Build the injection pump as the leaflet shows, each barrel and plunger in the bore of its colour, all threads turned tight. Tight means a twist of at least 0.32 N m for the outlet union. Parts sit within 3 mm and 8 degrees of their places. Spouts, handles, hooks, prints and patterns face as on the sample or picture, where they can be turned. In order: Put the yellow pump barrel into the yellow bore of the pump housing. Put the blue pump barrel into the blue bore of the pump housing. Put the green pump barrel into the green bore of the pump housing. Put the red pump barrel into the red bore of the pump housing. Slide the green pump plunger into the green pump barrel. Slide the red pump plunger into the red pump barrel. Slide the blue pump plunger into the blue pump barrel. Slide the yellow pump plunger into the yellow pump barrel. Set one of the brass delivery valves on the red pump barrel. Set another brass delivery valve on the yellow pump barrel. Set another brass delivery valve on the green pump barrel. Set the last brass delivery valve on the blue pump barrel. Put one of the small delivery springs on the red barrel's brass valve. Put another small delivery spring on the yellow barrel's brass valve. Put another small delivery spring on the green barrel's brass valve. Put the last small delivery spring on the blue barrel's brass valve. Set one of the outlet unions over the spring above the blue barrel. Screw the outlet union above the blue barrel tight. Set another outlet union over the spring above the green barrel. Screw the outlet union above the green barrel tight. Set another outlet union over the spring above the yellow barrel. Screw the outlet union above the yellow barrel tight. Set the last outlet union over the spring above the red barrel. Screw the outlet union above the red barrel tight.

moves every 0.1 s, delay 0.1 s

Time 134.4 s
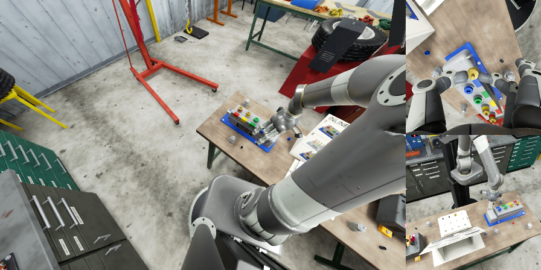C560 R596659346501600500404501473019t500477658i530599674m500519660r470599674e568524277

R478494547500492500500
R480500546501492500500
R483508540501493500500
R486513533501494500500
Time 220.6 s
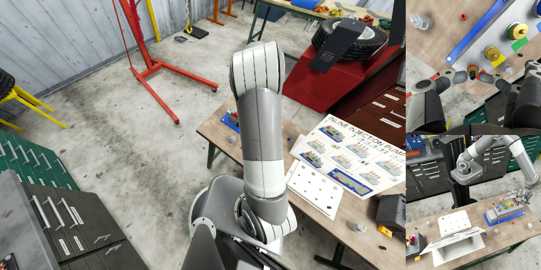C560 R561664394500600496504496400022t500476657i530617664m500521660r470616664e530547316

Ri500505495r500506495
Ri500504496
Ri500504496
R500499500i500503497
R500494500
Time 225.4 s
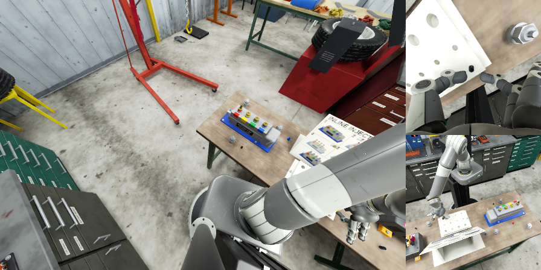C560 R665689255501600496519496402025t500475657i530624658m500523660r470624657e607543281

R500517501t500504500i500501499m500496500e512508496
R500515500t500504498i500499500m500493497r500498502
R500511500t500503500i500501499m500497500r500501500
Rt500504498i500501499m500492496r500498502
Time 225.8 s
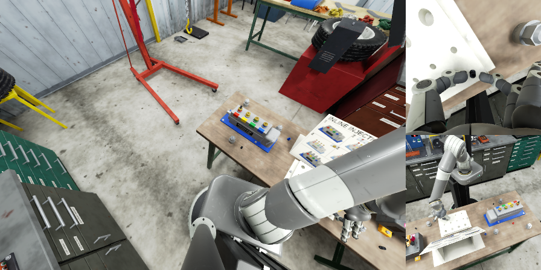C560 R664696256501600496519496402020t500477657i530622659m500520660r470624657e611547281

R499502501t500510496i500499500m500485492r500496504
Rt500513494i500495504m500479488r500491507
Rt500510496i500492506m500486493r500490508
Rt500513494i500494504m500479488r500492506
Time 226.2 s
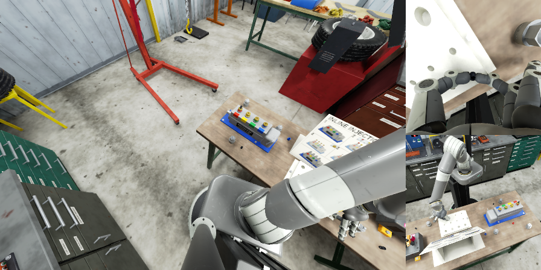C560 R664698256501600496519496402008t500482655i530617664m500513656r470620661e612547281

R500500500t500513493i500496503m500478487r500492506
Rt500516492m500475485r500492505
Ri500501499r500492505
Rr500494504
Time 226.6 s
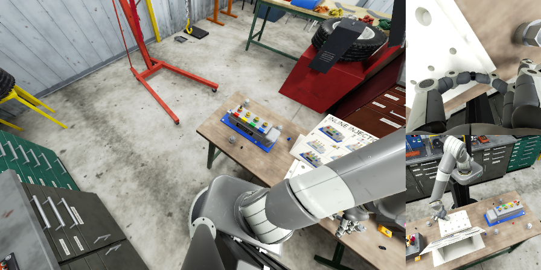C560 R665697256501600496519496402007t500483656i530608671m500513657r470610669e612547280

Rt500516491m500474484r500494504
R500501500500500500500i500497502
R500499500i500495503r500498501
R500497500
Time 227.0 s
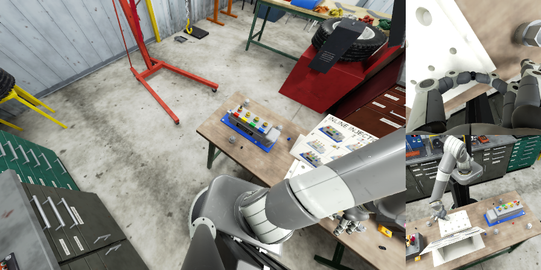C560 R665697256501600496519496402007t500483656i530607670m500513658r470602674e612547281

R500497500i500498501
Ri500498501r500499500
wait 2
R500497500i500498501m500474482r500497501
hold
Rr500496502
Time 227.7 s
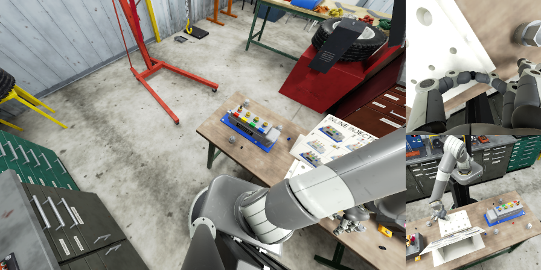C560 R664697256501600496519495402006t500483657i530601674m500513659r470599675e611547281

Rt500517490i500498501r500496502
hold
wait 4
R500497500
hold
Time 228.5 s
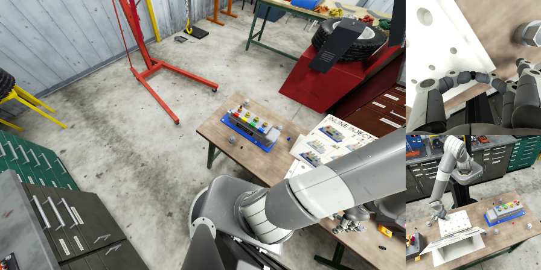C560 R664697256501600496519495402006t500483657i530600675m500513659r470595677e611547281

hold
hold
R500497500
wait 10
R500496500
Ri500499500m500474480
hold
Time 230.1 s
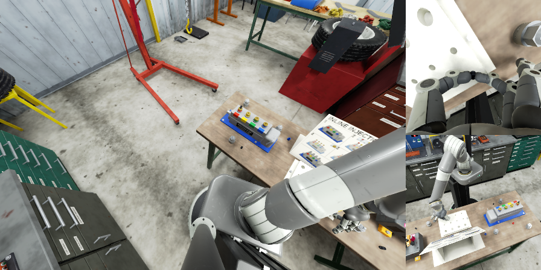C560 R664697256501600496519495402006t500483657i530599675m500513659r470595677e611547281

hold
Ri500497501
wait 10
R499496500
hold
hold
hold
hold
hold
hold
hold
R500496500
hold
hold
hold
hold
hold
hold
hold
R499495500
hold
hold
hold
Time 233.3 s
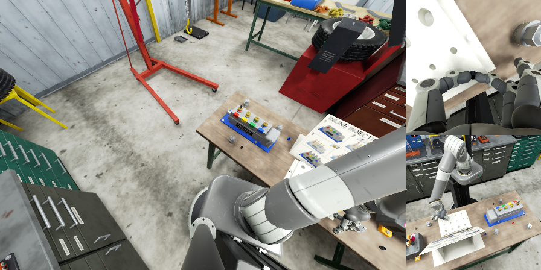C560 R664696256501600496519496402006t500483658i530596676m500513659r470595677e610546281

hold
hold
hold
hold
hold
hold
hold
hold
hold
hold
hold
R500495500
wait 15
R499495500
hold
hold
hold
hold
hold
hold
hold
hold
hold
hold
hold
hold
hold
R500495500
hold
hold
hold
hold
hold
hold
hold
hold
hold
hold
hold
hold
hold
hold
R499495500
Ri500499500m500473479
hold
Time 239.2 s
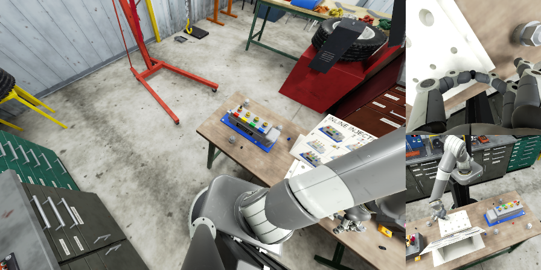C560 R664696256501600496519495402006t500483658i530596676m500513659r470595677e610546281

hold
hold
hold
hold
hold
hold
hold
hold
hold
hold
hold
hold
R500495500
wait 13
R499497500
R499499500t500512492m500479485
Rt500504498m500492496
Rt500499500m500501500
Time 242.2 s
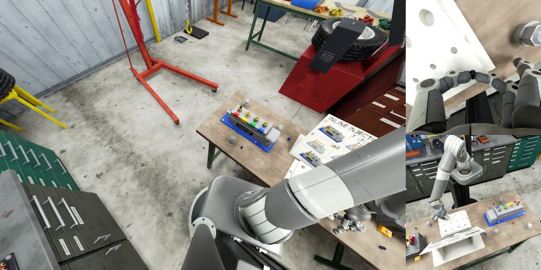C560 R664696256501600496519495402006t500483658i530595676m500513659r470595677e610546281

Rt500498500m500502500
Rt500497499m500503499
R500500500t500496499m500503499
Rt500495499i500514493m500505499r500515492
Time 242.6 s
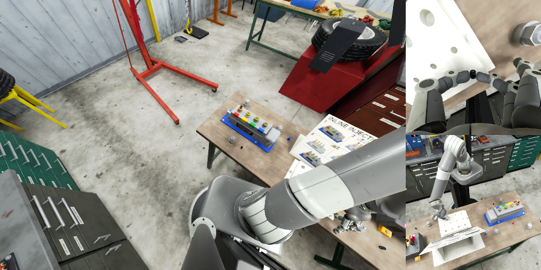C560 R665695256501600496519496402012t500481658i530595676m500516660r470595677e610546281

Rt500497500i500520489m500504501r500522487
Ri500517490r500522486
Ri500516489r500515490
Ri500512491r500510492
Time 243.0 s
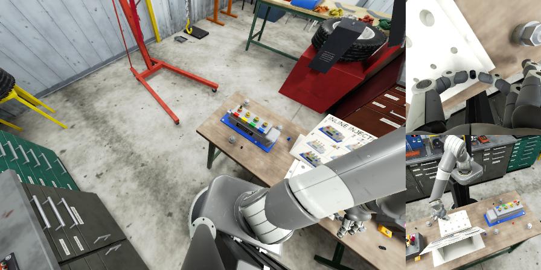C560 R665695256501600496519496402020t500477658i530611667m500520660r470613666e610546281

Ri500510492r500507494
R499501500t500501500
R500504500
R500505500
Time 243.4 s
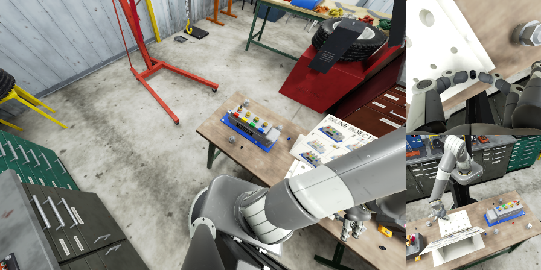C560 R664696256501600496519496402020t500477658i530623658m500520660r470623658e610546281

R500503500r500501499
hold
hold
Rt500505500m500495500
hold
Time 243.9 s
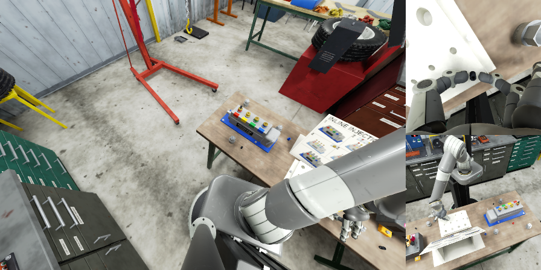C560 R665697256501600496519496402019t500477658i530624657m500520660r470625657e611547281

Rm500495500
Rt500503500m500495500
Rt500498500m500495500
Rt500502499i500499501m500494497r500499501
Rt500509494i500495505m500484489r500494505
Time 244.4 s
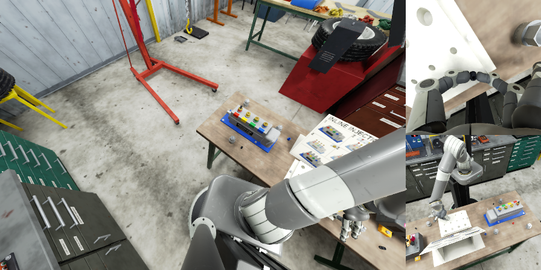C560 R665697256501600496519496402010t500481658i530624657m500515661r470625657e611547281

Rt500516490i500493506m500475482r500493506
Rt500517489i500492506m500474481r500492506
Rt500518490i500492506m500473482r500492506
Ri500492506r500492506
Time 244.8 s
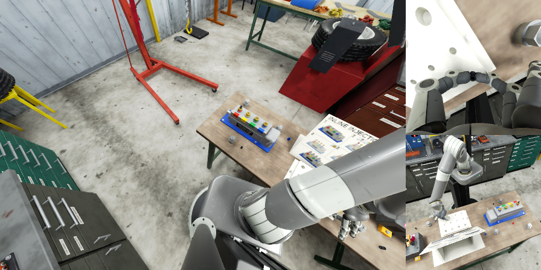C560 R664697256501600496519496402007t500483656i530618663m500513659r470618662e611547280

Ri500492505r500492505
Ri500492505r500492505
Ri500492505r500492505
Ri500492505r500492505
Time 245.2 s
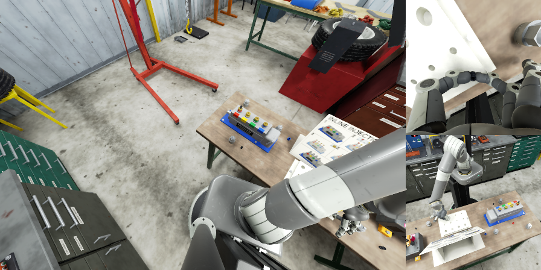C560 R664697256501600496519496402006t500483657i530608669m500513659r470609669e611547281

R500497500i500492505r500492505
R500495500i500494503r500491504
R500495500
hold
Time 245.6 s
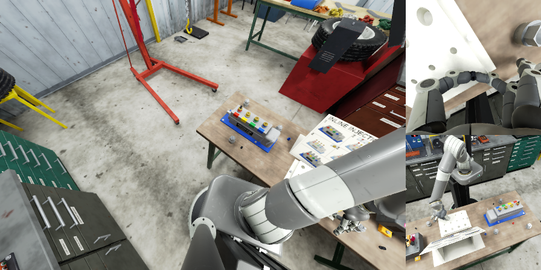C560 R664697256501600496519496402006t500483657i530600675m500513660r470599674e611547281

Ri500497501m500472480r500498501
hold
hold
hold
R500496500
hold
hold
hold
hold
hold
hold
R500495500
hold
hold
hold
hold
hold
hold
R500495500
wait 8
R499494500
hold
hold
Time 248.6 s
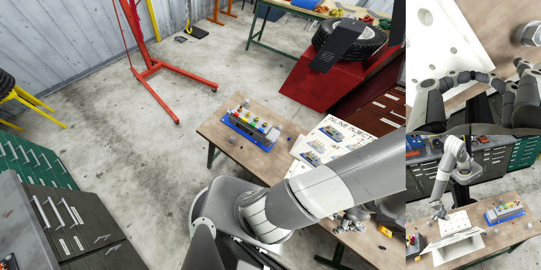C560 R664696256501600496519495402006t500483658i530595676m500513661r470594676e610547281

R500495500
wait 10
R500495499
hold
R500495498
R500495497
R500495496
Rt500518487i500499500
hold
hold
hold
hold
hold
hold
hold
R500495498
R500495500
R499495502
R499495504
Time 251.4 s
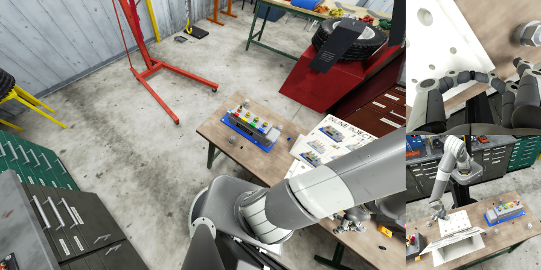C560 R664696256501600495519495402006t500483659i530594676m500512661r470594676e611547281

R498495506
R498495506
R498495507
hold
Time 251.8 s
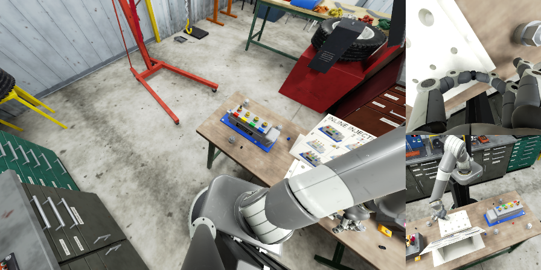C560 R664696257501600495519495402006t500485658i530594676m500514661r470594676e610546282

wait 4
R498495505
hold
hold
R499495502
R500494499
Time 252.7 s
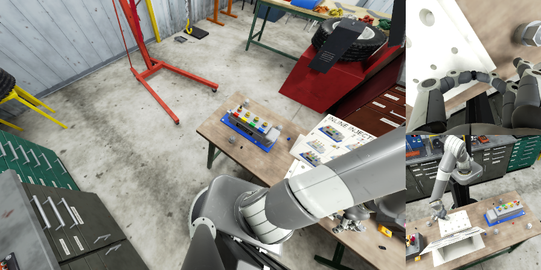C560 R664696257501600496519496402006t500485658i530594676m500514661r470594676e610546281

R500494499
hold
hold
hold
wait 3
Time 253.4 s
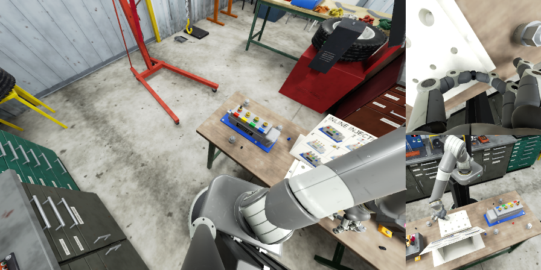C560 R664696256501600495519495402006t500484658i530594676m500514661r470594676e610546281

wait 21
R500494498
R500495496
R500495495
R501495494
R501495493
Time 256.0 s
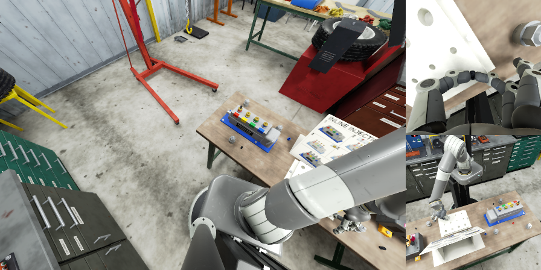C560 R664696255501600496519495402006t500483659i530594676m500512661r470594676e611546280

R501495492
hold
hold
hold
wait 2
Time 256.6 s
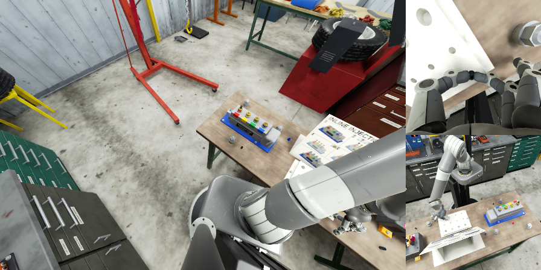C560 R665696255501600495519495402006t500481659i530594676m500510661r470594676e611546280

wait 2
R500495497
R499495501
R499495505
R498495508
R497495510
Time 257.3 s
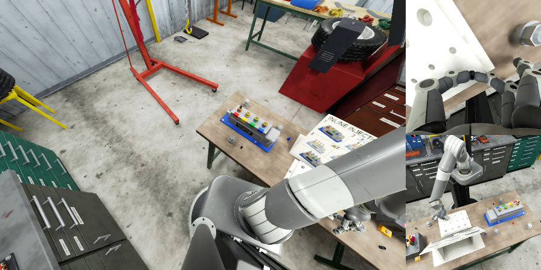C560 R664696256501600495519495402006t500482658i530594676m500512661r470594676e610547281

R497495512
R497495511
R497495510
Rt500514489m500469477
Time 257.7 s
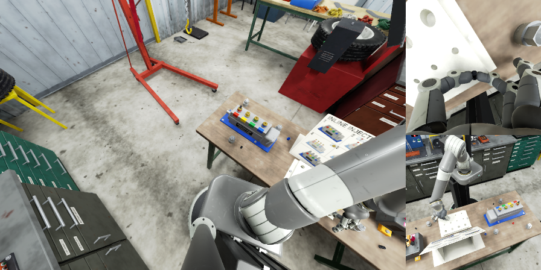C560 R664696258501600495519495402006t500486658i530594676m500516662r470594676e610546282

hold
hold
hold
hold
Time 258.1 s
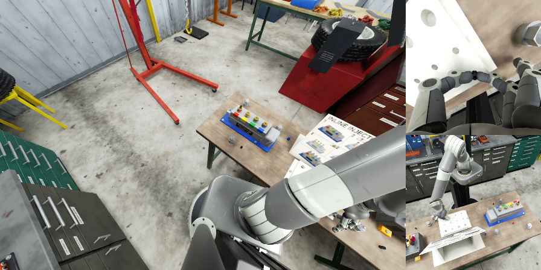C560 R664696258501600496519495402006t500487658i530594676m500517662r470594676e610546282

R499495503
R500494498
R500494498
Rt500515488
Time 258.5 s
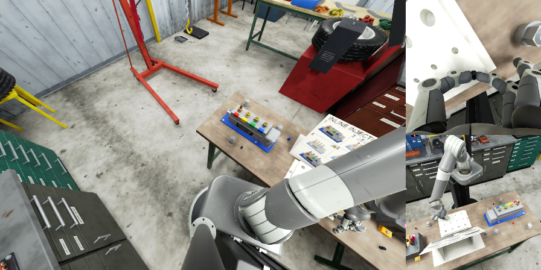C560 R664696256501600496519496402006t500485658i530594676m500515662r470594676e610546281

Rt500516487m500471478
R499495500
hold
hold
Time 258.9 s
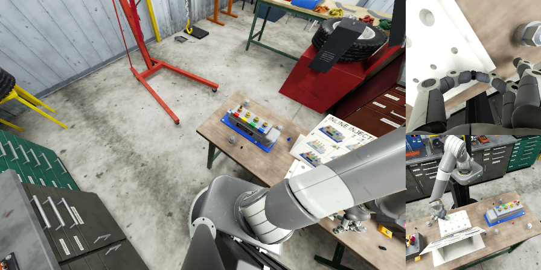C560 R664696256501600496519496402006t500484658i530594676m500514661r470594676e610546281

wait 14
Rm500472479
hold
hold
hold
hold
hold
hold
hold
R500495498
R500495496
R501495494
R501495492t500518486m500473481
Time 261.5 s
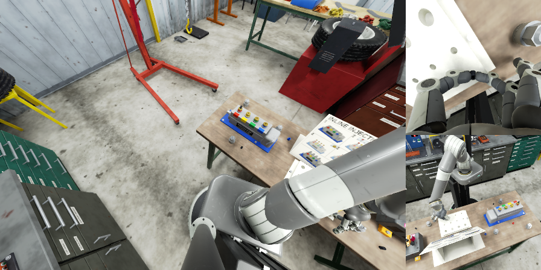C560 R664696256501600496519495402006t500483659i530594676m500513661r470594676e610546280

R501495491
R501495491t500519487m500473478
R501495491
hold
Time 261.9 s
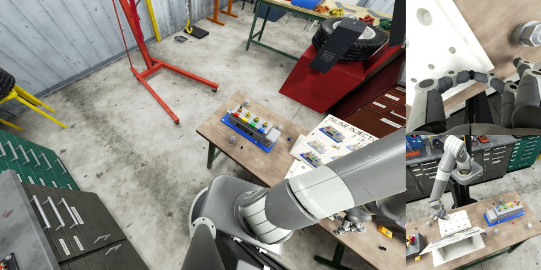C560 R665696254501600496519495402006t500480659i530594676m500510661r470594676e611546280

hold
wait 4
R500495496
R499495501
R499495505
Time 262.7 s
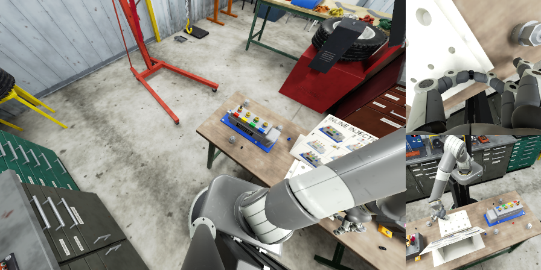C560 R664696255501600495519495402006t500480659i530594676m500510661r470594676e611546280

R498495508
R497495511
R497495512t500517488m500471477
R497495512t500516488m500471477
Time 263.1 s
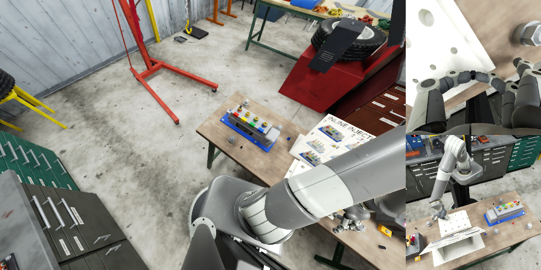C560 R664696257501600495519495402006t500484658i530594676m500514662r470594676e610546282

hold
hold
hold
hold
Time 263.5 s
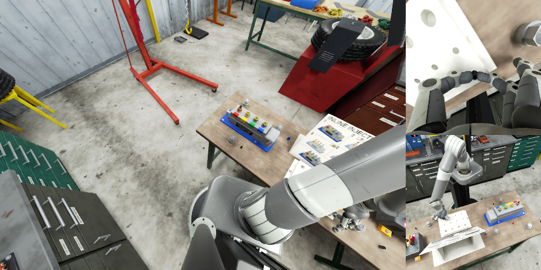C560 R664696258501600495519495402006t500487657i530594676m500516662r470594676e609546283

hold
hold
R498495503t500513489
R500494498
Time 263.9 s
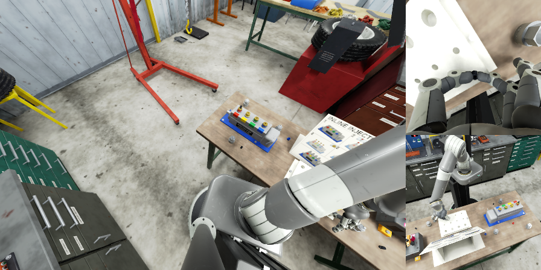C560 R664696257501600496519496402006t500487658i530594676m500517662r470594676e610546282

R500494498
Rt500515488m500470478
hold
R499495500
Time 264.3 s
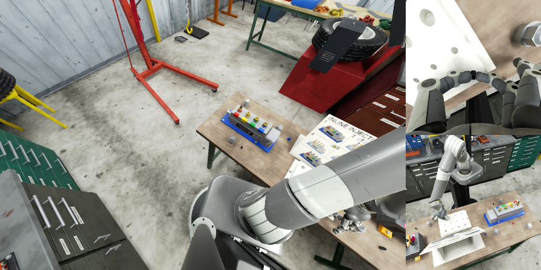C560 R664696256501600496519496402006t500485658i530594676m500514661r470594676e610546281

hold
hold
hold
hold
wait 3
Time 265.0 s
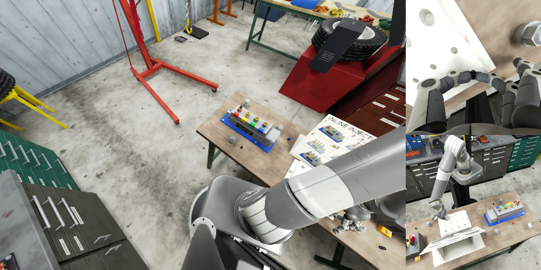C560 R664696256501600496519495402006t500484658i530594676m500514661r470594676e610546281

hold
hold
R499494500
hold
hold
hold
hold
Rt500517487m500472479
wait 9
R500495498
R500495496
R500495494
R501495492
R501495492m500473481
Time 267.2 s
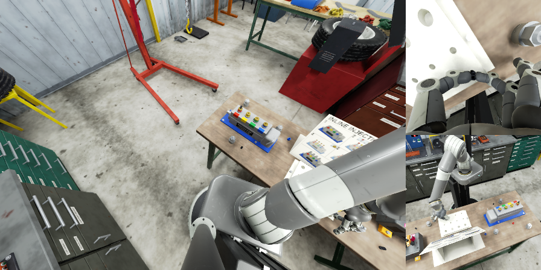C560 R665695254501600495519495402006t500484657i530594676m500513661r470594676e610546280

R500500496
hold
R499501499
hold
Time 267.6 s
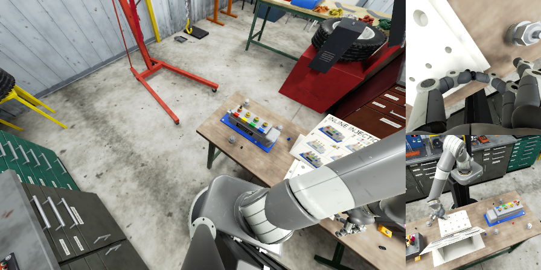C560 R665695253501600496519496402006t500484657i530594676m500513661r470594676e611546279

hold
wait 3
R500497500t500514490m500477485
R500496500t500511492m500482489
Rt500509493m500485491
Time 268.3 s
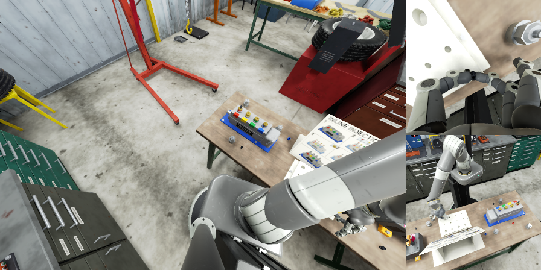C560 R665694253501600496519496402006t500484657i530594676m500513661r470594676e610546279

R500499501t500508495m500487493
Rt500507496m500489494
Rm500490495
R499499500t500506496m500491495
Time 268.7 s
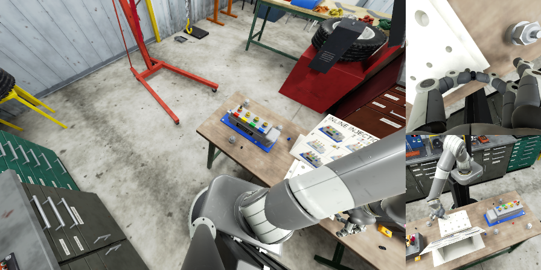C560 R665694253501600496519496402007t500484657i530594676m500514661r470594676e610545279

R499494500
R498488502t500505497
R493480510m500491496
R487474519
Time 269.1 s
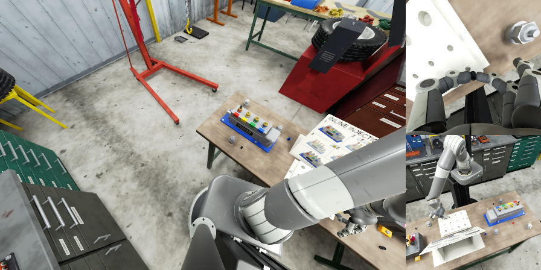C560 R665691254501600496519496402007t500484657i530594676m500514661r470594676e608544280

R479474530
R474477536
R473480539
R472482540m500492496
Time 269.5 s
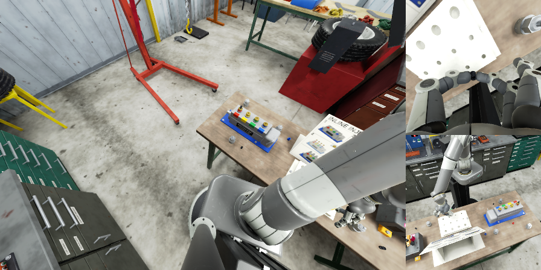C560 R658681263501600496519496402007t500483657i530594676m500514661r470594676e593535283

R471484541
R472485542
R472486542
R471487542
